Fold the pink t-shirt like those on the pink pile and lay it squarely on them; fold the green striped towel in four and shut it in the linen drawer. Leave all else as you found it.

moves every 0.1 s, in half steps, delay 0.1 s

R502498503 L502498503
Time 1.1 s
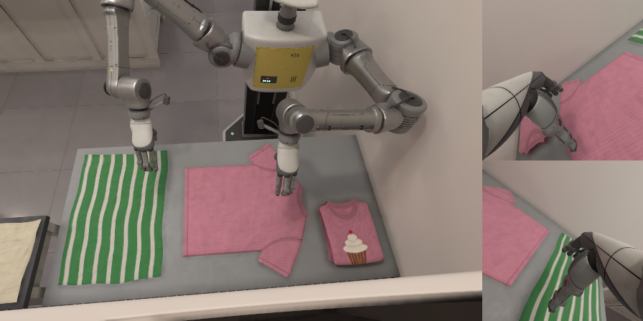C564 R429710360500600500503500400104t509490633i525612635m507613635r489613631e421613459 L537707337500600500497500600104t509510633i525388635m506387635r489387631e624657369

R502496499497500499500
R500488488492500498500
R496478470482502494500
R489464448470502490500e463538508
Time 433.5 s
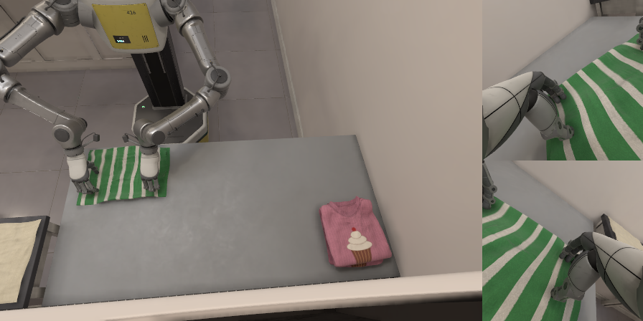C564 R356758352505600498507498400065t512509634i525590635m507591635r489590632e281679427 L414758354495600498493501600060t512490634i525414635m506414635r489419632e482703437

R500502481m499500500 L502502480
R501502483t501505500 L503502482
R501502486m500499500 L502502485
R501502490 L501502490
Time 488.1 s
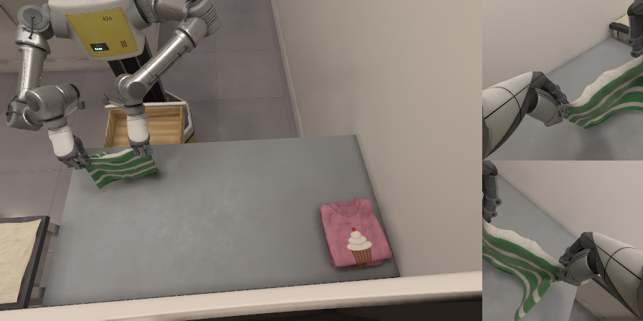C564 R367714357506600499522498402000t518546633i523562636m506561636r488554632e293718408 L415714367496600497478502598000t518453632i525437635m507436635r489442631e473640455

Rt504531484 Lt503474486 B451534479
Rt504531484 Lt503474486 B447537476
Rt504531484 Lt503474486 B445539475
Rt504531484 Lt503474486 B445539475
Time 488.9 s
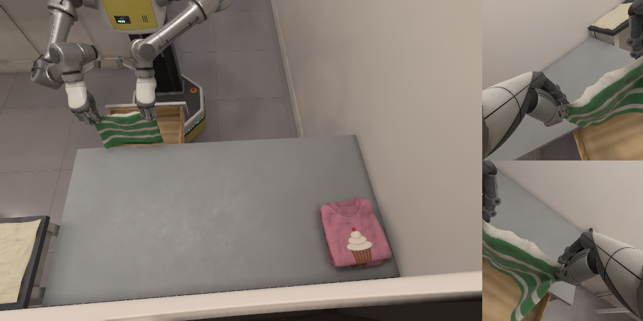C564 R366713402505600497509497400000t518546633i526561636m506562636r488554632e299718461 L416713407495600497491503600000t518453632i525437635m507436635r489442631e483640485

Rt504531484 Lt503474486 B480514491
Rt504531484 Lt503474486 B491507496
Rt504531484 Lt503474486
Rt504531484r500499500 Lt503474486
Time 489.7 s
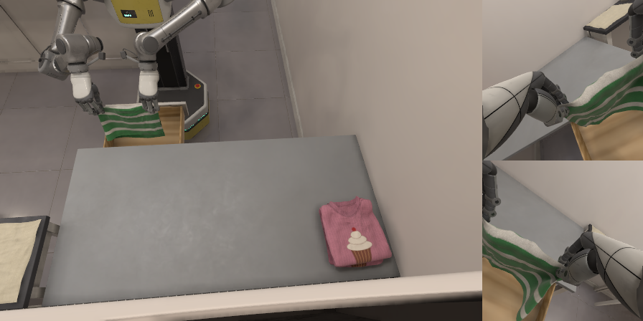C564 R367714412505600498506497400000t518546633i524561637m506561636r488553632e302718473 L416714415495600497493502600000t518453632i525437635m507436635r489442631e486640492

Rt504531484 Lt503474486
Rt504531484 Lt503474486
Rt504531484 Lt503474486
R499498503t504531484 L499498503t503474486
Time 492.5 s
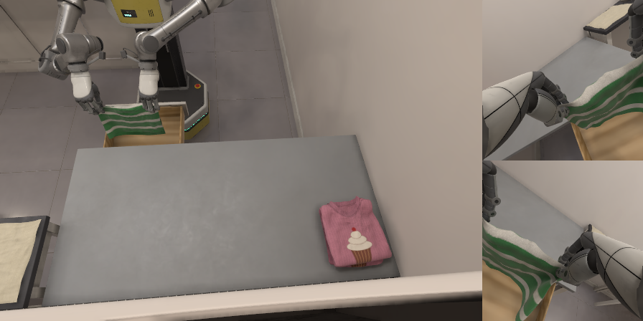C564 R367714412505600498506497400000t518546633i524561637m506561636r488553632e302718473 L416714415495600497493502600000t518453632i525437635m507436635r489442631e486640492

R499508503493500500500t504531484 L500510500497500499500t503474486
R499514503490500499500t504531484 L500514500496500500500t503474486
R499514503489500497500t504531484 L500516500496500500500t503474486
R498520501487500498500t504531484 L500518500496500500500t503474486
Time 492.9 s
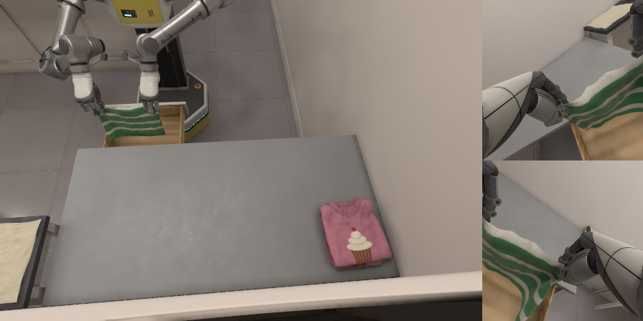C564 R367716412505600492506492401000t518546633i524561637m506561636r488553632e301720475 L416716415495600496493504600000t518453632i525437635m507436635r489442631e486641491

R500522500486500499500t504531484 L500520500495500499500t503474486
R500524500485500498500t504531484 L500522500493500500500t503474486
R500524500485500498500t504531484 L499524498493500500500t503474486
R500526500483500499500t504531484 L501526497493502500500t503474486
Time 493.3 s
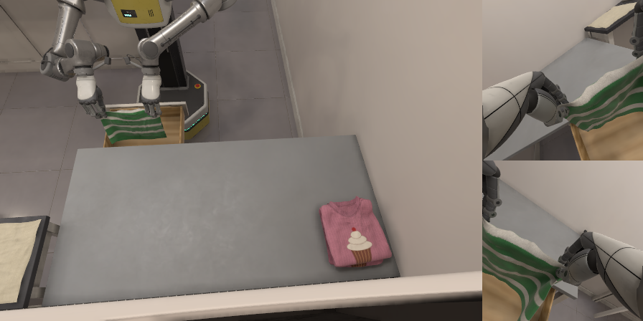C564 R367721411507598483506482402000t518546633i524561637m506561636r488553632e298725478 L417721414495600492493508599000t518453632i525437635m507436635r489442631e486643491

R499528498483500499500t504531484 L501528497495500499500t503474487
R499532498483500499500t504531484 L502530496495500499500t503474487
R501530497483500499500t504531484 L500530496493500500500t503474486
R501532497483500499500t504531484 L500530496493500500500t503474486
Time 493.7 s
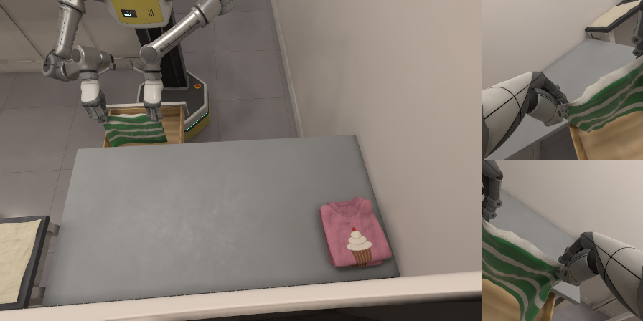C564 R367727410507595471506471405000t518546633i524561637m506561636r488553632e295732483 L417727413496599488494512599000t518452632i525437635m507436635r489442631e485646489

R500532496483500499500t504531484 L500530496493500500500t503474486
R500534496483500499500t504531484 L501530495493500500500t503474487
R500532496484500500500t504531484 L501530495493500500500t503474487
R501532495486500499500t504531484e490522522 L500532493493500500500t503474487
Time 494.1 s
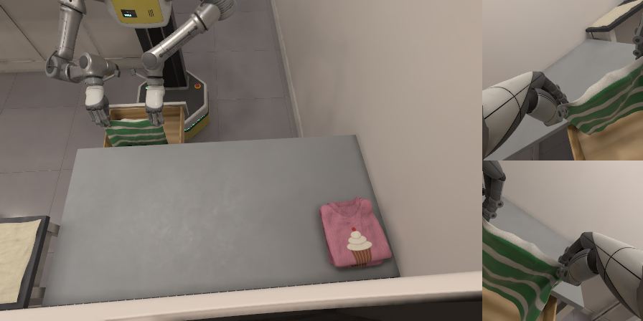C564 R367734408508591460506459409000t518546633i524561637m506561636r488553632e293738488 L417733411496598483494517598000t518452632i525437635m507435635r489442631e485650487

R500530493486500499500t504531484 L500530493493500500500t503474486i497520492
R499530494487500498500t504531484 L500528493t503474486
R501528495487500498500t504531484 L500526493496500500500t503474487
R500526493487500498500t504531484 L500524493493500500500t503474486
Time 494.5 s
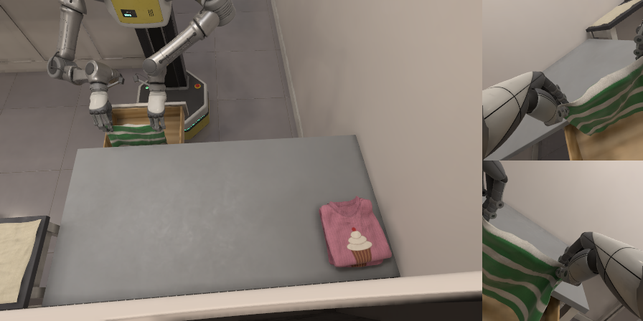C564 R367740406508587452506451413000t518546633i524561637m506561636r488553632e291743492 L417740409496598479494520598000t518452632i524437635m507435635r489442631e484654485

R500524493490500499500t504531484 L501524495t503474486m499512495
R499522494490500499500t504531484 L500522496496500500500t503474486
R501520495490500499500t504531484 L499518494496500500500t503474486
R500518496493500500500t504531484 L500518496t503474486r500501500
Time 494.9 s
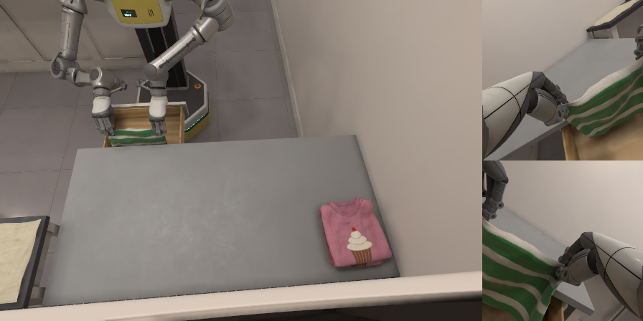C564 R367745404508583445505445417000t518546633i524561637m506561636r488553632e291747496 L417745407496597476494524597000t518452632i524437635m507436636r489442631e483658484

R500516496495500499500t504531484 L501516495497500499500t503473486
R501512497495500499500t504531484 L502512496497500499500t503473486
R501510497495500499500t504531484 L501508497497500499500t503473486
Rt504531484 Lt503473486
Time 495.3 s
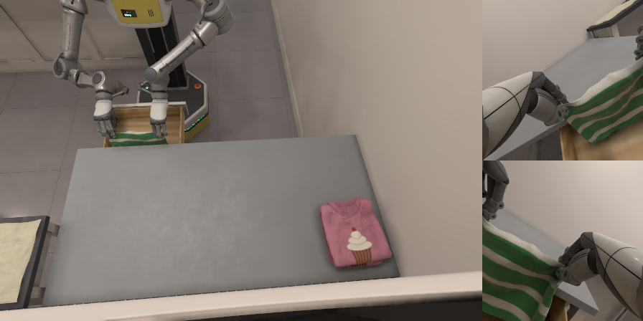C564 R368748402509581442505442419000t518546633i524561637m506561636r488553632e291749499 L417748405496597474494525597000t518452632i524437635m507436636r489443631e483661483

Rt504531484 Lt503473486
Rt504531484 Lt503473486
Rt504531484 Lt503473486
Rt504531484 Lt503473486
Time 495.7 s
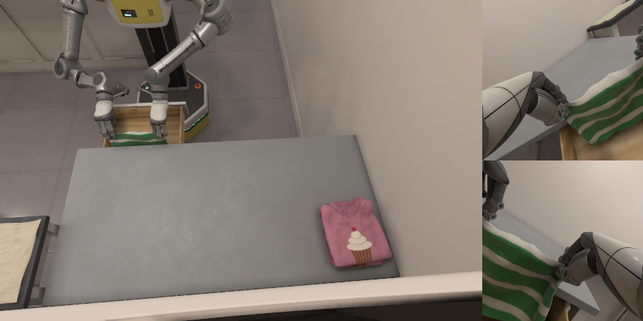C564 R368749402509581441505441419000t518546633i524561637m506561636r488553632e292750499 L417749405496596474494526596000t518452632i524437635m507436636r489443631e482662482

Rt504531484 Lt503473486
Rt504531484 Lt503473486
Rt504531484 Lt503473486
Rt504531484 Lt503473486
Rt504531484 Lt503473486
Rt504531484 Lt503473486
Rt504531484 Lt503473486
Rt504531484 Lt503473486
Rt504531484 Lt503473486
Rt504531484 Lt503473486
Rt504531484 Lt503473486
Rt504531484 Lt503473486
Rt504531484 Lt503473486
Rt504531484 Lt503473486
R499500503t504531484 L499500503t503473486
R500504507t504531484 L499506505t503473486
R499508510t504531484 L499510510t503473486
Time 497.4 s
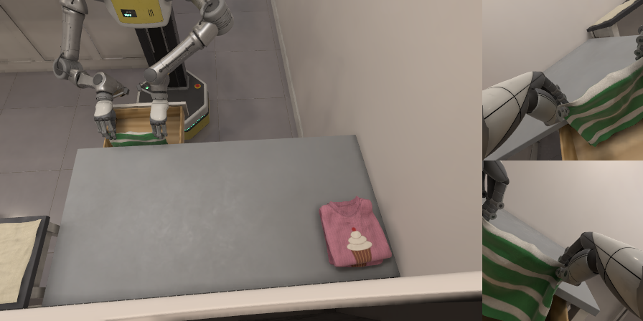C564 R367749402509581441505441419000t518546633i524561637m506561636r488553632e291750499 L417749405496596474494526596000t518452632i524437635m507436636r489443631e482662482

R500510512t504531484e495502503 L500512512t503473486e495504496
R500510512t504531484 L500510512t503473486
R499510514t504531484 L498508515t503473486
R499510517t504531484 L497508518t503473486
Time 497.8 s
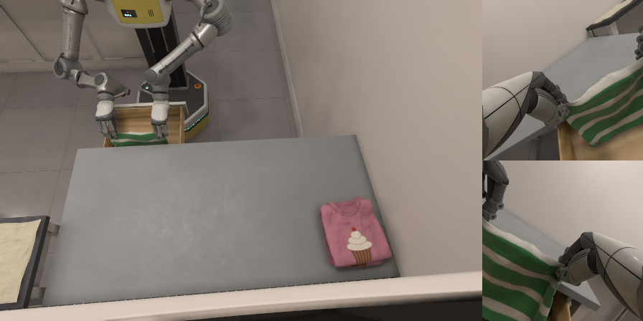C564 R367751404509581441505441419000t518546633i524561637m506561636r488553632e290751500 L417751407496596474494526596000t518452632i524437635m507436636r489443631e482663482

R500506519t504531484 L500506519t503473486
R499504522t504531484 L499504522t503473486
R498504524t504531484 L498504524t503473486
R498504527501500502500t504531484 L498504527t503473486
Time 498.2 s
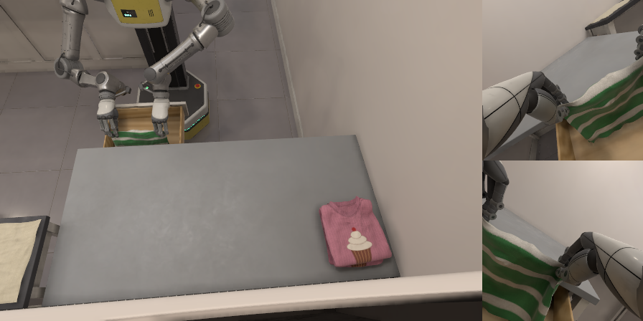C564 R367753408509581441505441419000t518546633i524561637m506561636r488553632e290753503 L417753411496596474494526596000t518452632i524437635m507436636r489443631e483664482

R499504529t504531484 L499504529t503473486
R499504529503500501500t504531484 L499502529t503473486
R499504529t504531484 L500504531t503473486
R498504527t504531484 L500506531t503473486
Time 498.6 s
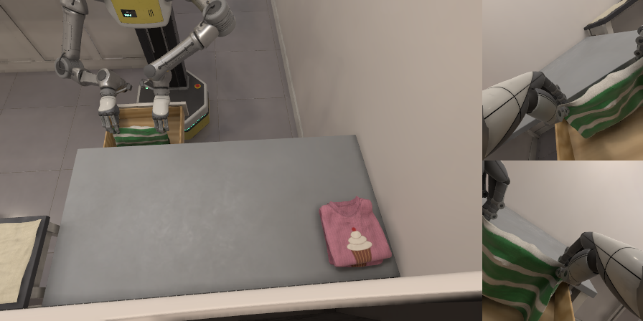C564 R367754414509581442505442419000t518546633i524561637m506561636r488553632e289755506 L417754416496596474494526596000t518452632i524437635m507436636r489443631e484664483

R498508527503500501500t504531484e492504510 L499508529t503473486
R498510527504500500500t504531484e493502507 L498510527t503473486
R498514524507500500500t504531484 L497514525502500499500t503473486
R498516524510500501500t504531484 L498518524t503473486
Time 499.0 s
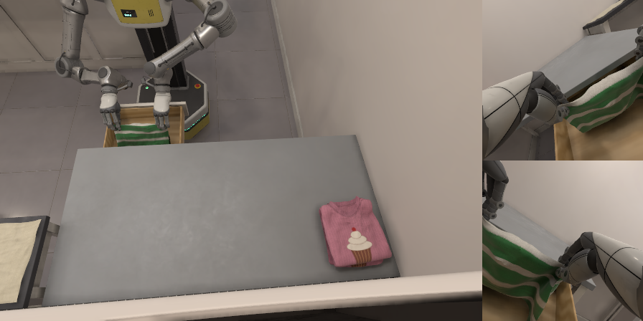C564 R367756419509583444505444417000t518546633i524561637m506561636r488553632e287756509 L416756422496596474494526596000t518452632i524437635m507436636r489443631e486665484

R497518523513500502500t504531484 L498520524504500500500t503473486
R497520523514500501500t504531484 L498522524t503473486
R498522520514500501500t504531484 L497522523504500500500t503473486
R498522520515500502500t504531484 L497524523504500500500t503473486
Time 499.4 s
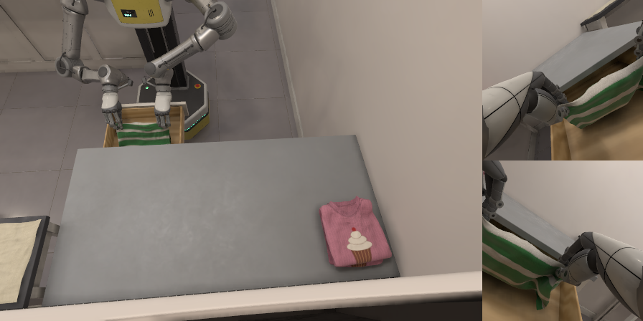C564 R366761423508587452506451413000t518546633i524561637m506561636r488553632e287757510 L416761427497597476494524597000t518452632i524437635m507436636r489443631e486668483

R498522520515500502500t504531484 L499524522505500501500t503473486
R500518519514500501500t504531484 L500520519t503473486
Rt504531484 L500510512t503473486
Rt504531484 Lt503473486
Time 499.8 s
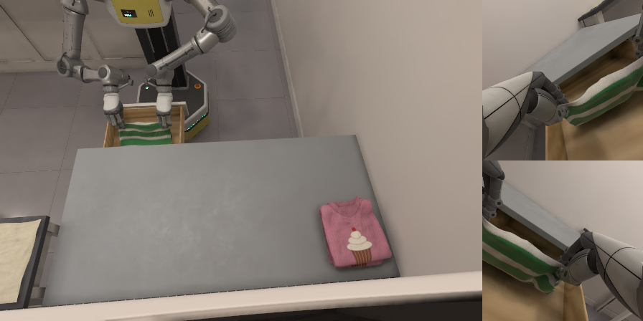C564 R366766427508592461506460408000t518546633i524561637m506561636r488553632e287758511 L416766430496598479493521598000t518452632i524437635m507436636r489443631e486671483

Rt504531484 Lt503473486
Rt504531484 Lt503473486
Rt504531484 Lt503473486
R500502504503500501500t504531484 L499502505502500499500t503473486
R500512512507500500500t504531484 L498512513503500501500t503473486
R499518517513500502500t504531484 L499520517504500500500t503473486
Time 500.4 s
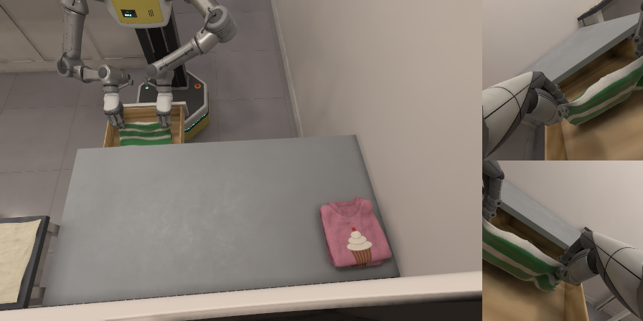C564 R366766428507592462506462408000t518546633i524561637m506561636r488553632e287758511 L416766431496598480493520598000t518452632i524437635m507436636r489443631e486671483

R499520517514500501500t504531484e498496497 L500522519505502501500t503473486
R499520517516500500500t504531484 L500520519505502501500t503473486
R499522517517500501500t504531484 L500522519507500500500t503473486
R500520516517500501500t504531484 L500522519507500500500t503473486
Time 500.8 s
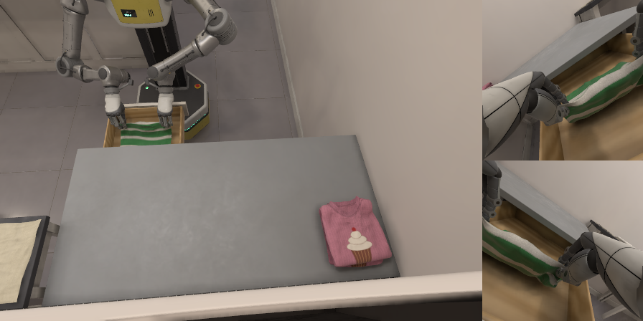C564 R366771431507596472506472404000t518546633i524561637m506561636r488553632e287757511 L416771435495599484494516599000t518453632i524437635m507436636r489443631e486674483

R499520514514500501500t504531484 L499522517507500500500t503473486
R498518513514500501500t504531484 L499520514t503473486
R498520513513500502500t504531484 L499520514504500500500t503473486
R500518512513500502500t504531484 L499518514507500500500t503473486
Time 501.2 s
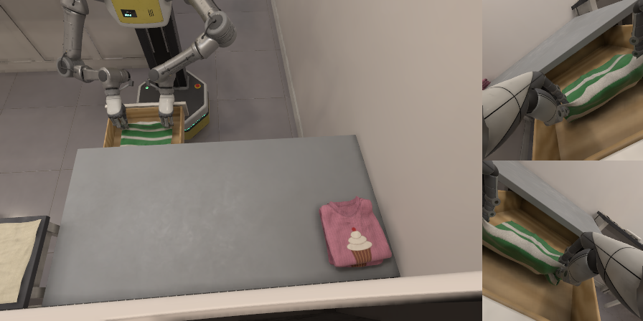C564 R365776434507598483506482402000t518546633i524561637m506561636r488553632e288758511 L415776438495599488494512599000t518453632i524437635m507436636r489443631e485676482

R500518512512500500500t504531484 L498518513507500500500t503473486
R500516512510500501500t504531484 L497516511507500500500t503473486
R499516510510500501500t504531484 L499516510505500501500t503473486
R499516510510500501500t504531484 L499514510505500501500t503473486
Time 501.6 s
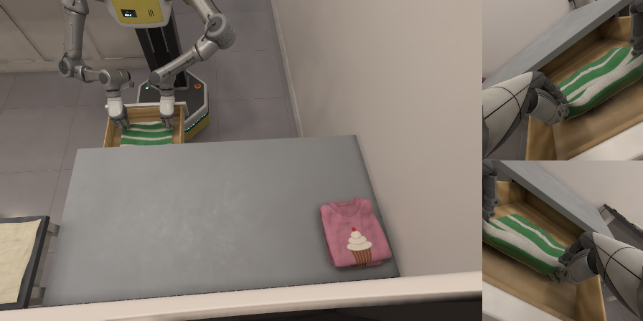C564 R365780437506599490506490401000t518546633i524561637m506561636r488553632e288758511 L415780440495600493494507600000t518453632i524437635m507436636r489443631e485678482

R498514508509500499500t504531484 L501514509504500500500t503473486
R500514507507500500500t504531484 L498514508504500500500t503473486
R500512507507500500500t504531484 L498512508504500500500t503473486
R500508507505500501500t504531484 L500510507504500500500t503473486
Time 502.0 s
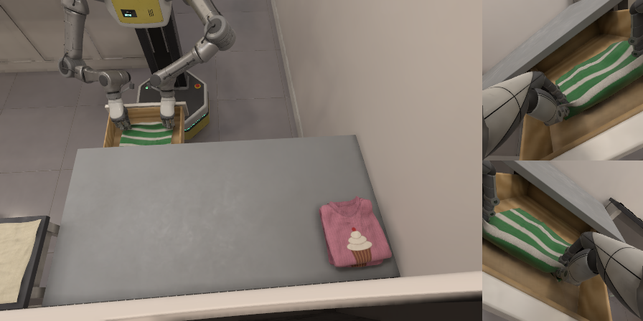C564 R365783438506600496506496400000t518546633i524561637m506561636r488553632e289759512 L415783442495600496493503600000t518453632i524437635m507436636r489443631e484680482

R498504504t504531484 L500504504503500501500t503473486
Rt504531484 Lt503473486
Rt504531484 Lt503473486
Rt504531484 Lt503473486
Rt504531484 Lt503473486
Rt504531484 Lt503473486
Rt504531484 L503500501t503473486
Rt504531484 Lt503473486
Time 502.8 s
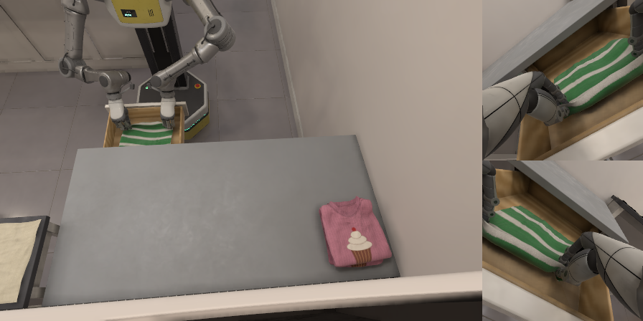C564 R365784439505600498506498400000t518546633i524561637m506561636r488553632e289759512 L415784442495600498493502600000t518453632i524437635m507436636r489443631e484681482

Rt504531484 L500500500t503473486
Rt504531484 L498500501t503473486
Rt504531484 Lt503473486
Rt504531484 Lt503473486
